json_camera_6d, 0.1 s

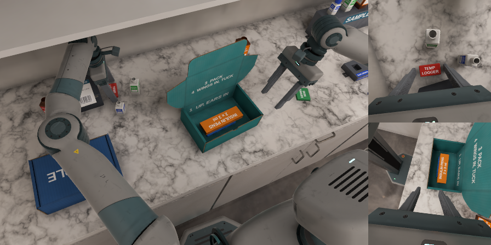R 298 -84 898, -35 62 71, -49 -76 42, 61. L -285 -133 1060, 12 47 87, 25 84 -48, 92. Base. Camera 872, 5 -51 -86
{"right": {"position": [0.298, -0.084, 0.898], "rotation": [-0.800, 0.197, -0.566, -0.488, -0.763, 0.424], "gripper": 0.061}, "left": {"position": [-0.285, -0.133, 1.060], "rotation": [0.960, -0.280, 0.017, 0.253, 0.838, -0.484], "gripper": 0.092}, "base": [0.000, 0.000, 0.000]}

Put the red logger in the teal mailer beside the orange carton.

{"right": {"position": [0.298, -0.084, 0.898], "rotation": [-0.801, 0.198, -0.566, -0.488, -0.763, 0.423], "gripper": 0.061}, "left": {"position": [-0.284, -0.133, 1.060], "rotation": [0.961, -0.277, 0.024, 0.253, 0.835, -0.489], "gripper": 0.066}, "base": [0.000, 0.000, 0.000]}
